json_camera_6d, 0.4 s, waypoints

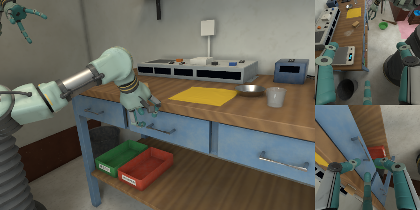R -39 37 731, 27 61 75, -95 28 12, 38, tips 0 -27 147, 23 13 147, -23 14 147. L -590 -361 1004, 70 70 -17, -31 7 -95, 142, tips 0 82 147, 71 -41 147, -71 -41 147. Camera 380, -6 -95 -32
{"right": {"position": [-0.039, 0.037, 0.731], "rotation": [0.135, 0.743, -0.655, -0.953, 0.278, 0.120], "gripper": 0.038, "thumb": [0.000, -0.027, 0.147], "index": [0.023, 0.013, 0.147], "middle": [-0.023, 0.014, 0.147]}, "left": {"position": [-0.590, -0.361, 1.004], "rotation": [0.649, -0.714, -0.263, -0.306, 0.071, -0.949], "gripper": 0.142, "thumb": [0.000, 0.082, 0.147], "index": [0.071, -0.041, 0.147], "middle": [-0.071, -0.041, 0.147]}}

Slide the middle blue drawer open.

{"right": {"position": [-0.035, 0.044, 0.734], "rotation": [-0.003, 0.747, -0.665, -0.952, 0.201, 0.231], "gripper": 0.038, "thumb": [0.000, -0.027, 0.146], "index": [0.024, 0.014, 0.146], "middle": [-0.024, 0.014, 0.146]}, "left": {"position": [-0.590, -0.360, 1.004], "rotation": [0.648, -0.714, -0.263, -0.306, 0.072, -0.949], "gripper": 0.142, "thumb": [0.000, 0.082, 0.147], "index": [0.071, -0.041, 0.147], "middle": [-0.071, -0.041, 0.147]}}
